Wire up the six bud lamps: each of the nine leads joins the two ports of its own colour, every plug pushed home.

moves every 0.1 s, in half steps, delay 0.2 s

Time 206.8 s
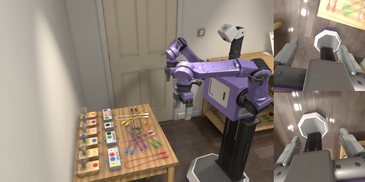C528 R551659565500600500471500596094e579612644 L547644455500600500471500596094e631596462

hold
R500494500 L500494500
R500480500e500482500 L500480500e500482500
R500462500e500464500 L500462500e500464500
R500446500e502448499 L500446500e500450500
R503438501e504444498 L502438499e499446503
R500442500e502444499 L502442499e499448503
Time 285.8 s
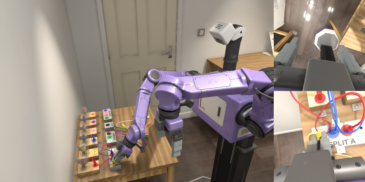C528 R458710444441580488479500598010e514625519 L519628383499600500464500593094e601579397

R499500503
hold
hold
R503494501
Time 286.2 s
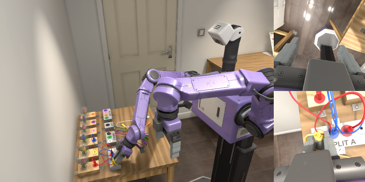C528 R457711444441580488479500598023e514624519 L518628383500600500464500593094e601580397

hold
R498496501
R498494501
R500490500
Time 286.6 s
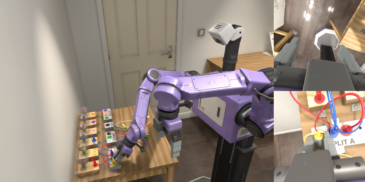C528 R458710444441580488479500598023e514623519 L518628383500600500464500593094e601580397

hold
hold
hold
R500500500
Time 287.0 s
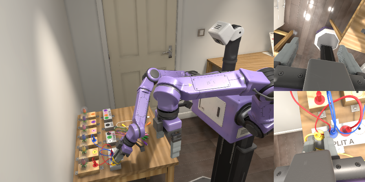C528 R458709444441580488479500598023e514623519 L519628383500600500464500593094e601580397

hold
R500498500e497506504
R492498497500500504500
R487498496502500508500
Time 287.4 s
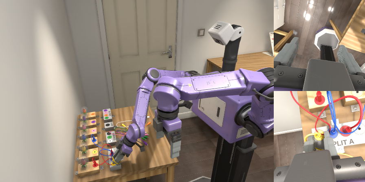C528 R458709444441580488479500598023e514623519 L518628383500600500464500593094e601580397

R487500493502500508500
R494502496
R497504499
hold
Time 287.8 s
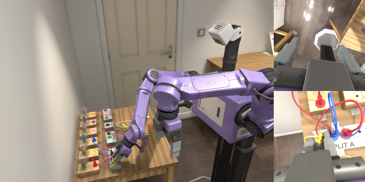C528 R456709443438578489479498598023e514624518 L518628383500600500464500593094e601580397

hold
R500500500500500500477
hold
hold
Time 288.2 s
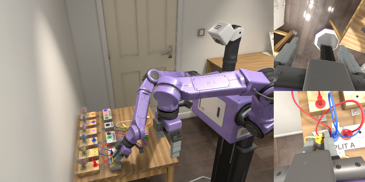C528 R456709443438577488479498598011e514624518 L518628383500600500464500593094e601580397

hold
hold
hold
hold
R500500500500500496500
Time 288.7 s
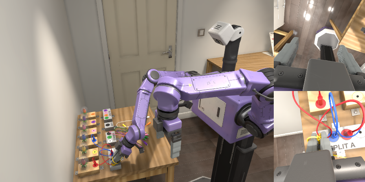C528 R456709443438577488479498598010e514624518 L518628383500600500464500593094e601580397

R498500501498500492500
R498504501498500492500
R500510500
R500514500499500498500
R500520500
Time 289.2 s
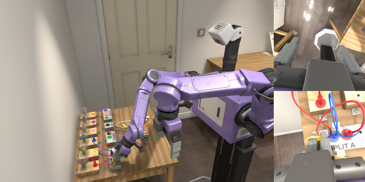C528 R455709443441580488479500598010e514625519 L518628383500600500464500593094e601580397

R500526500
R501530502
hold
hold
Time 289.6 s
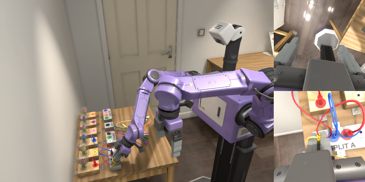C528 R455709443440579487479500598010e514625518 L519628383499600500464500593094e601580397

hold
R499514503501500497500
R499502503500500500511
R499500503
R499486503
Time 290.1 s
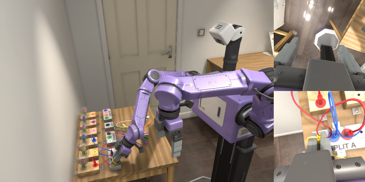C528 R456710443439578487479500598015e514625518 L519628383499600500464500593094e601580397

R515470508501500497500e499482521
R526450516502498495500
R539434539503494487500
R550430564504490478500
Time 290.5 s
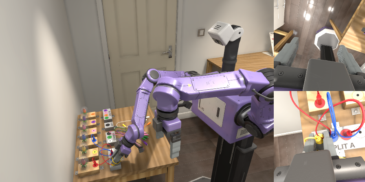C528 R456707444440579487479500598021e514622521 L518628383500600500464500593094e601580397

R557436592510484466500e503450614
R562448612513480458515e503468628
R563466623515478454500e505490631
R559482627518478451500
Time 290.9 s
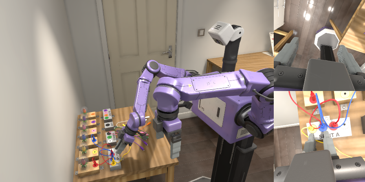C528 R465696455452587487473500596021e515613539 L518628383500600500464500593094e601580397

R555492629522478449500
R553496628523476448500
R553498628525476447500e513516572
R553502628528478448500e511516557
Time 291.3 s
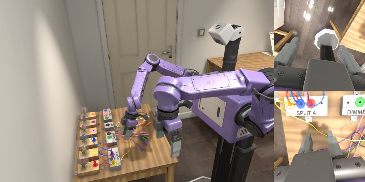C528 R475693477480598491460500592036e517613558 L518628383500600500464500593094e601580397

R551504629530478447500e509514540
R550506627532478448500e506508526
R548508623534478447500e503506514
R547510622537478448500e499504503
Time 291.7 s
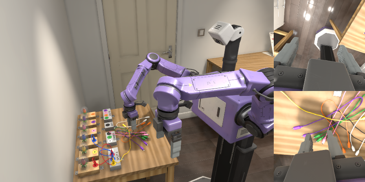C528 R484693499510599506448500586036e519615566 L518628383500600500464500593094e601580397

R546514620539480449500e496502493
R545518621542480450500e492504484
R543526617543480452500e488506477
R541534614544480454500e483514470
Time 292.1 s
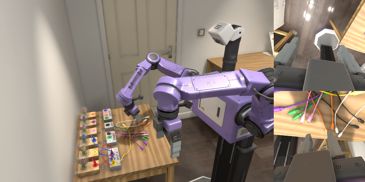C528 R491694517533591525439500579036e519616567 L518628383500600500464500593094e601580397

R537546600541482457500e479526466
R531556585538482463500e474536462
R521560559529486472500e475542463
R513558536520490481500e478544469
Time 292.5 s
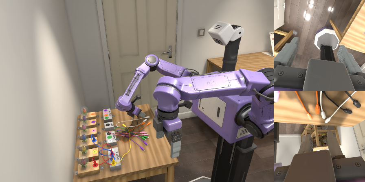C528 R499701538553567552430500571036e516620562 L518628383500600500464500593094e601580397

R506540517
R504520507505498497500
hold
hold
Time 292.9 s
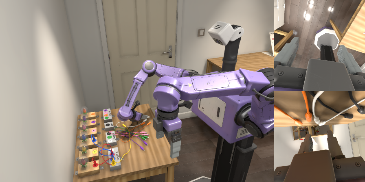C528 R501710544557554562426500567036e513626558 L518628383500600500464500593094e601580397

hold
R498502505505500506486
R498502510511500513500
R498502514516500519500
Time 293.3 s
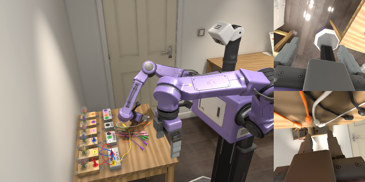C528 R501710544556554563426500567036e513626558 L518628383500600500464500593094e601580397

R497500517519500524500
R494502514528500533500
R495504512535500538500e497486468
R497506504537500542500e494492456
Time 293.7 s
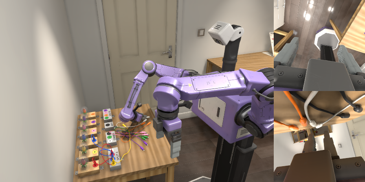C528 R501711547550554568427484566022e513623556 L518628383500600500464500593094e601580397

R502508499535500538500
R506510495523500529500
R510512493
R513514489
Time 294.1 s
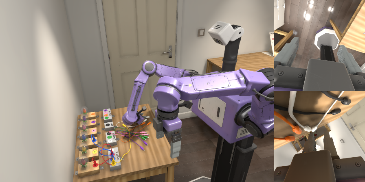C528 R500712548538548579434454560022e512622549 L518628383500600500464500593094e601580397

R514514488500500500500
R513512487498500496500
R513512489494500492500
R507512492484500481500
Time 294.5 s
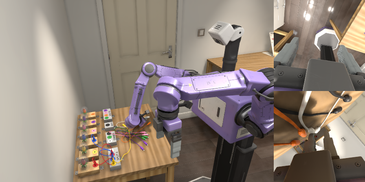C528 R502714546536547581436450558022e512623547 L518628383500600500464500593094e601580397

R503510496474500470500
R499510503466500463500e502526557
R496510506462500459500
R493512508462500459500
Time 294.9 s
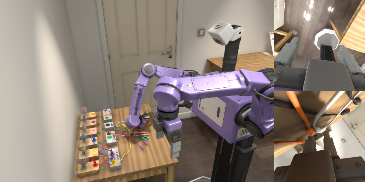C528 R504716544542550576431464562022e511626551 L518628383500600500464500593094e601580397

R493510508465500462500
R494508505478500473500
R496504502489500487478
hold
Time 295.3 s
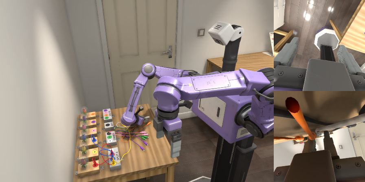C528 R503718546555554564426496567022e512630558 L518628383500600500464500593094e601580397

hold
hold
hold
hold
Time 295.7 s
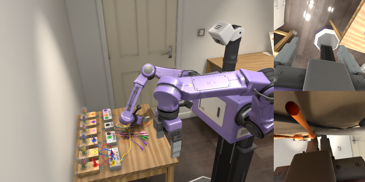C528 R503718546556554562426500567010e512631558 L519628383500600500464500593094e601580397

R497480495493504508500
R493456486484506517500
R482436469471512528500e533452566
R475432450464516536500e539458574
R466436432459520543500e540470572
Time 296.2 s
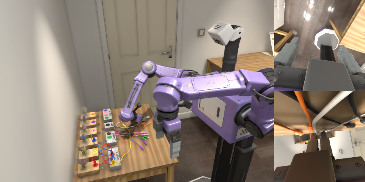C528 R501712544553564556428500569010e515625564 L518628383500600500464500593094e601580397

R460444419457522548500e538478564
R454454413456522551500e535488556
R452460408457524553500e528498547
R450466404460524554500
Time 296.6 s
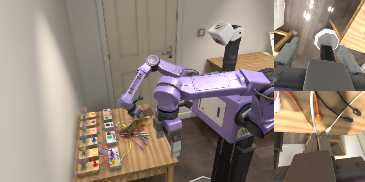C528 R495702531537587531437499578010e521621575 L518628383500600500464500593094e601580397

R447470403462524555500
R443476399464524554500
R439480396468522552500
R433486393471522550500e486496476
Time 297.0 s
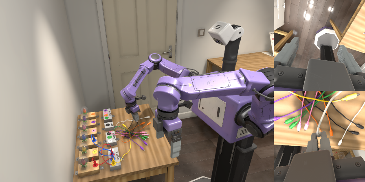C528 R485697515509599507449499586010e524621580 L518628383500600500464500593094e601580397

R429490390475522548500
R425494390478522546500
R422498389480522546500
R418506389484522544500e465494412
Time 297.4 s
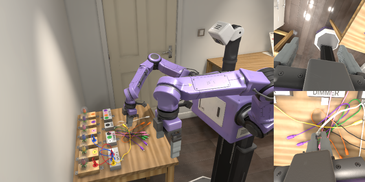C528 R473694496480598492461499592010e521619573 L518628383500600500464500593094e601580397

R419516391486522543500e464504402
R425532399487518538500
R434546412490516534500
R451556437492510524500
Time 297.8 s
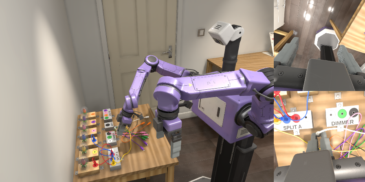C528 R459696478456589489474499597010e515618557 L518628383500600500464500593094e601580397

R469558460495506516500
R485542483
R495524494
hold
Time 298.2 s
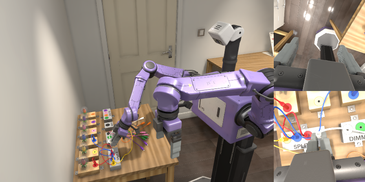C528 R452705469446583488479500598010e512622546 L518628383500600500464500593094e601580397

hold
hold
hold
hold
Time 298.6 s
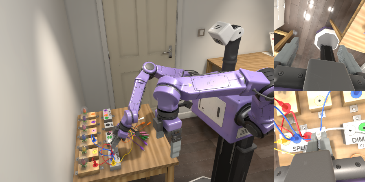C528 R452706469445583488479500598010e511623545 L518628383500600500464500593094e601580397

hold
hold
hold
R503504501
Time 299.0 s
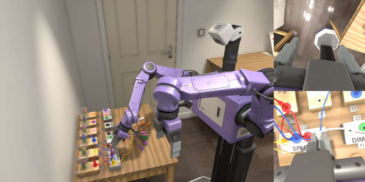C528 R452706469445583488479500598010e511623545 L518628383500600500464500593094e601580397

R504506503
R504510503
R500510500
R495508494
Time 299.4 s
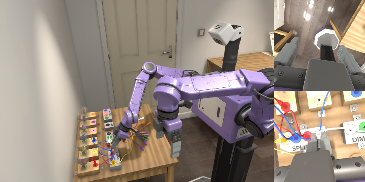C528 R453707469445583488479500598010e511623545 L518628383500600500464500593094e601580397

R489504487e496512488
R487502484e496512482
R488500486e497508486
R494496492e498504492
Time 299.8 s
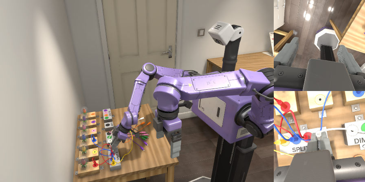C528 R451708468445583488479500598010e511624544 L518628383500600500464500593094e601580397

R500492500
R510488511
R514486515
R512490514
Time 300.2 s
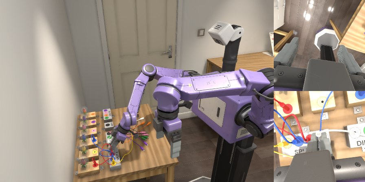C528 R451708467445583488479500598010e511625543 L518628383500600500464500593094e601580397

hold
hold
hold
R500506500
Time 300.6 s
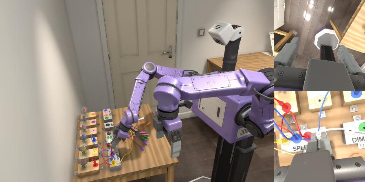C528 R452706469445583488479500598010e511623545 L518628383500600500464500593094e601580397

R500510500501500502500
R500516500
R500518500
R500522500
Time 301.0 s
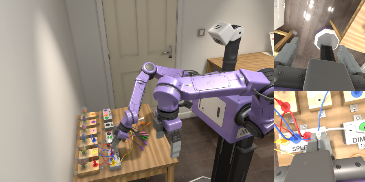C528 R452708469445583488479500598010e511624545 L518628383500600500464500593094e601580397

R500526500
R500528500
R500532500
R500532500
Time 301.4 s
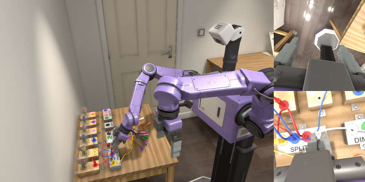C528 R452710469443582488479500598010e511625544 L519628383499600500464500593094e601580397

hold
hold
hold
hold
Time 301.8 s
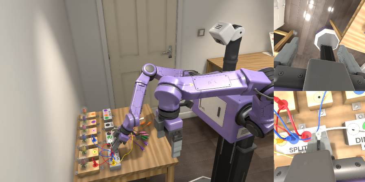C528 R452711469443581488479499598010e511625543 L519628383499600500464500593094e601580397

R499510503501500497500
R500502504500500500511e500502509
R500500504
hold
hold
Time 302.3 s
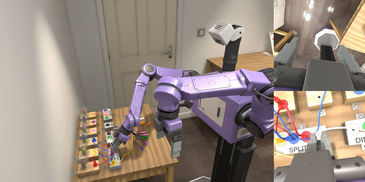C528 R452711469443581488479499598021e511625544 L518628383500600500464500593094e601580397

R504492500
R512472505501498497500
R521450516502494495500
R535428543505486484500e519462569
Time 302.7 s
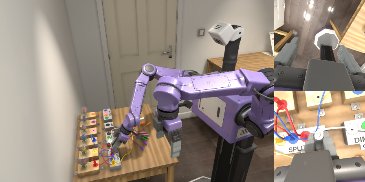C528 R453710469443581488479499598021e511625544 L518628383500600500464500593094e601580397

R546424569509478473500e528468600
R548432597513466462500
R545450614518458455515
R541468623522452451500
